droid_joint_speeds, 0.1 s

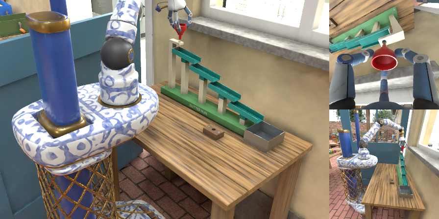R joints -32 34 -3 73 -9 66 -4, 580 245 380, 21 -9 -97, 79 61 11, 54, tips 0 -35 146, 31 18 146, -31 17 146. Torso joints 582. Base. Camera -510 -922 800, 57 67 -48, 77 -64 1

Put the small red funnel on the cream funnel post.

[-0.02, -0.02, 0.00, 0.07, -0.01, -0.05, 0.03, 0.72, 0.000, 0.000, 0.000, 0.000, 0.000, 0.000, 0.000, 0.000, 0.000, 0.000, 0.000, 0.000, 0.00]
